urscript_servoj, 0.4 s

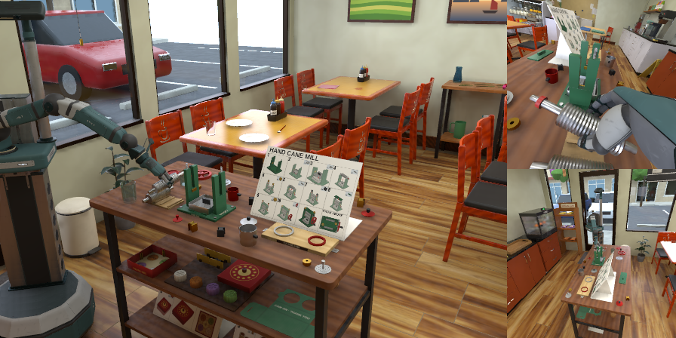R joints -66 62 59 18 48, 354 746 103, -32 37 -87, 87 48 -12, 38, tips 11 20 124, 24 73 125, 6 73 126. Torso joints 691. Base. Camera 2263 737 878, -91 19 -36, 21 98 -2
servoj([-1.1436, 1.0834, 1.0276, 0.3170, 0.8396])
rq_move(155)
set_thumb([0.011, 0.020, 0.124])
set_index([0.024, 0.073, 0.125])
set_middle([0.006, 0.073, 0.126])
set_torso([0.691])
set_base([0.000, 0.000, 0.0000])

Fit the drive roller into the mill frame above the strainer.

servoj([-1.1487, 0.9908, 1.1303, 0.3460, 1.0833])
rq_move(194)
set_thumb([0.020, 0.065, 0.105])
set_index([0.022, 0.050, 0.118])
set_middle([0.005, 0.051, 0.117])
set_base([0.000, 0.000, 0.0001])
